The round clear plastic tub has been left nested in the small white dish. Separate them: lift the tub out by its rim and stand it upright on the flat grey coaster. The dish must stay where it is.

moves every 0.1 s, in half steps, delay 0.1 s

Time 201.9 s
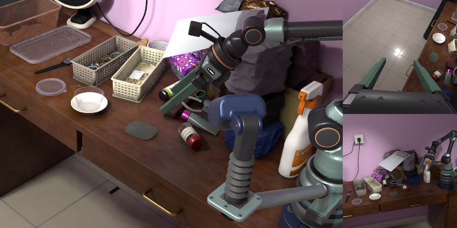C535 R505668505438578510526509596080

hold
R497502503498504501500
R495506510492512503493
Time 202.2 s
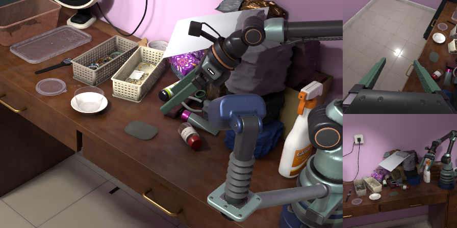C535 R505668505438578510526509596080

R488512521485524505500
R482520535475540508491
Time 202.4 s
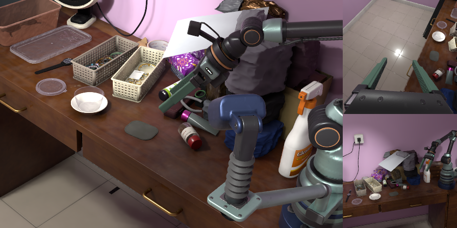C535 R504668506437577511531513594073

R475530551466556511500
R468538563456568515491
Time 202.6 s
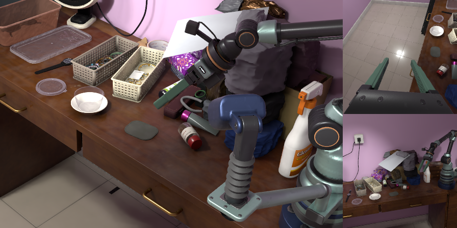C535 R502671510437577513546523586064

R465542571451576518500
R462542576451578523490
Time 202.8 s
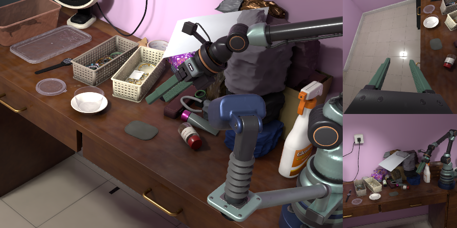C535 R498675517437576517564539566055

R461544580449578525500
R460546583447578526490
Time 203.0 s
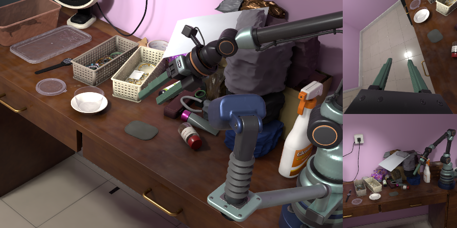C535 R494680525436574521575554537045

R458546583447578526500
R457548586448576528493
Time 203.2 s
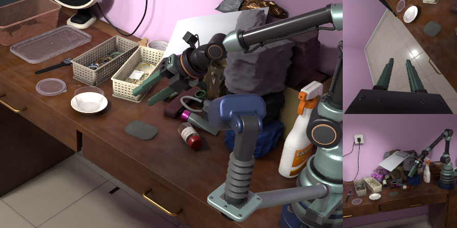C535 R489685533436573525576565503035

R458550588449576530500
R456550590447576532500
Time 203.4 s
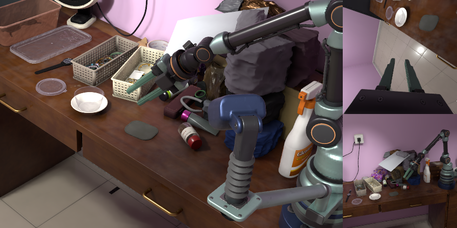C535 R485691541437572528566569471028

R453552594446576535500
R452554596447574537500
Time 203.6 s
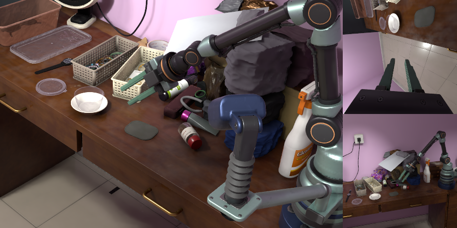C535 R480696551437571532545567441028

R451558599449572536500
R450560603449572538500
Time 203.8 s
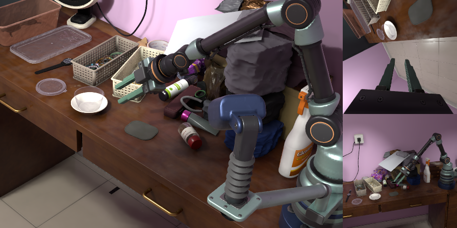C535 R474702560437569535519558421028

R449560606451568537500
R448560604454564534500
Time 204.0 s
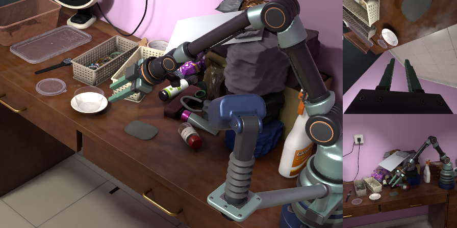C535 R469709571438568539490542410028

R453554592463552527500
R461546578473538521500
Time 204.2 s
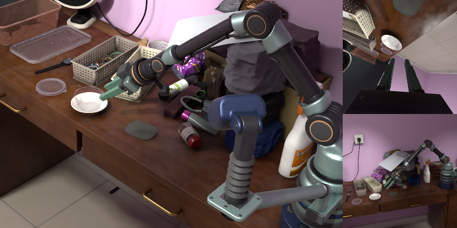C535 R463715581439568541466525409028

R472532556485522513500
R483520537494510506500
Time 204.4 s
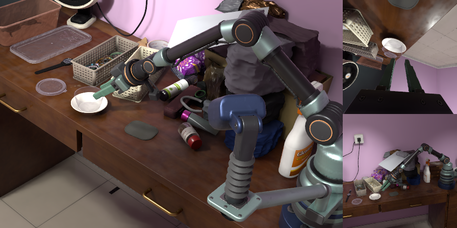C535 R459720588440567543454515412028

R490510520
R495504510
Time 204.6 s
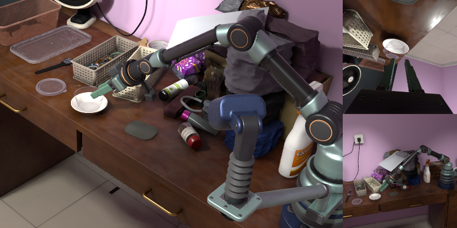C535 R458722592440567543452513413028

hold
R500500500500500500500
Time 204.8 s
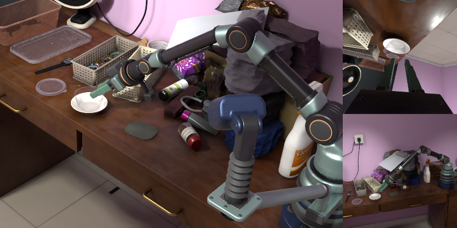C535 R457722592440567544452513413028

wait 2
R492508501
R481518500500498500500
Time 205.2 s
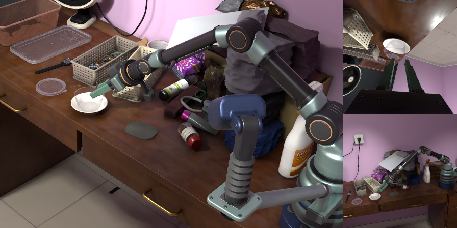C535 R457722592440567543452513413028

R467530503500496500500
R460540505500496500500
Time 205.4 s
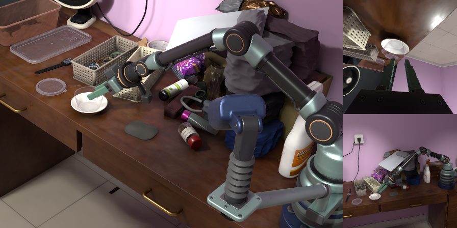C535 R455724592440567543452513413028

R459542509
R465536514500498500500
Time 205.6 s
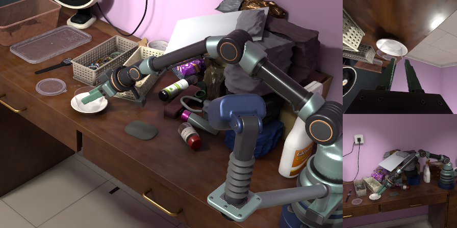C535 R450729593439567542453513412028

R473528515
R483520512
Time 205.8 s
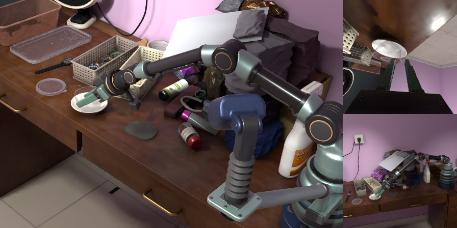C535 R447733595439567542454513412028

R491510505
hold
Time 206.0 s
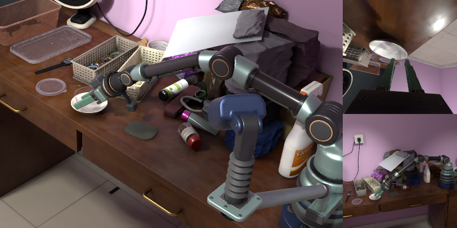C535 R445735596439567542454513412028

R500500500
R500500500500500500472
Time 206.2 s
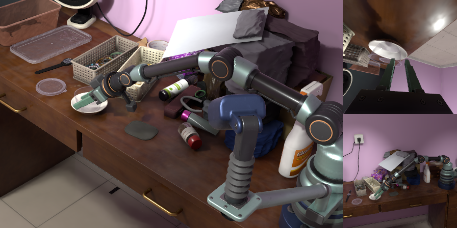C535 R445735596439567542454513412028

hold
hold
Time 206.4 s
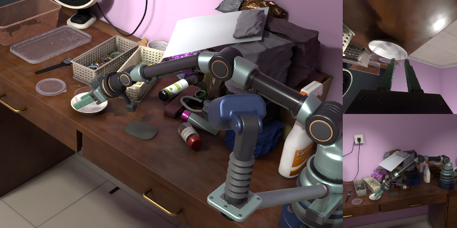C535 R445735596439567542454513412010

hold
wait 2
R500490500
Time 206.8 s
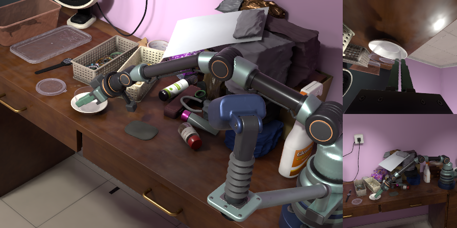C535 R445735596439567542454513412005

R502476499
R509454495
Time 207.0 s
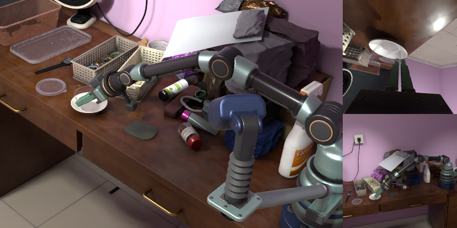C535 R445733596439567542454513412005

R521444487
R544458473
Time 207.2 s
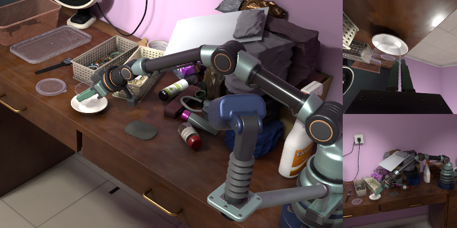C535 R446728595439567542454513412005

R565480460
R580494448
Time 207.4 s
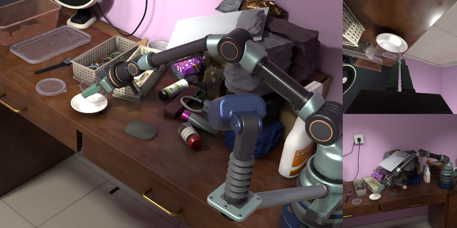C535 R452724592439567542454513412005

R589500443
R592504442500502500500
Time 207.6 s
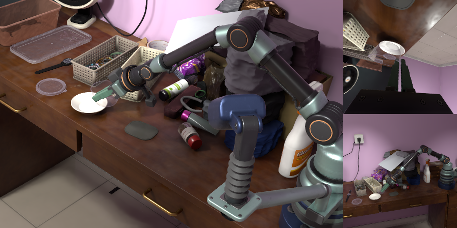C535 R460723586439567542454513412005

R592506442
R585512446
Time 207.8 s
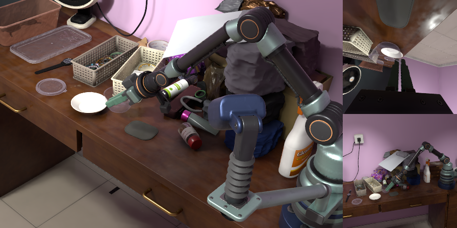C535 R470724580439567543453513413005

R571522455
R549528469
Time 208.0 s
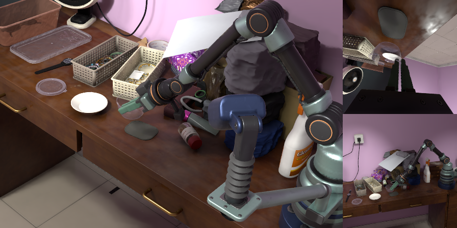C535 R479725574439567543453513413005

R524528484
R507520496
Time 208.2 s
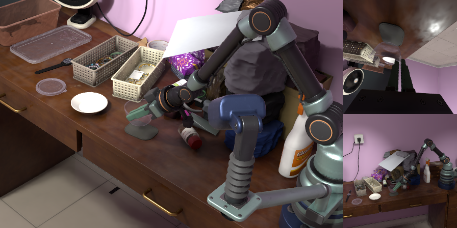C535 R483728571439567543453513413005

R502510499
hold
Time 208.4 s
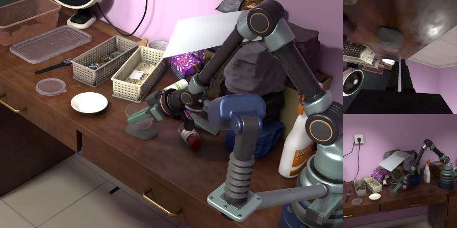C535 R484730571439567543453513413005

R500500500
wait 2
R502508499
R503516501
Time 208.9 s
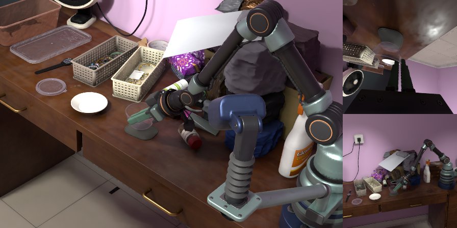C535 R484730571439567543453513413005

R503520501
R501522502
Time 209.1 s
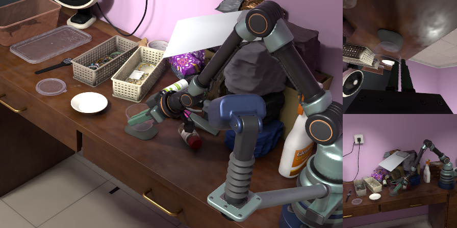C535 R484731571439567543453513413005

R501518502
R501514502
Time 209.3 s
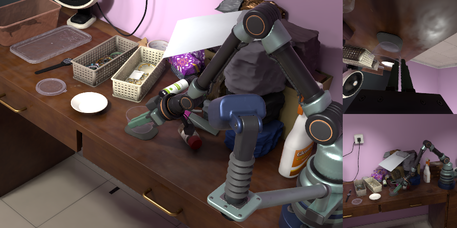C535 R484734571439567543453513413005

hold
hold
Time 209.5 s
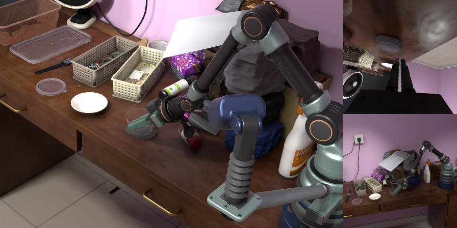C535 R484735571439567543453513413005

hold
R499500498500500500523
hold
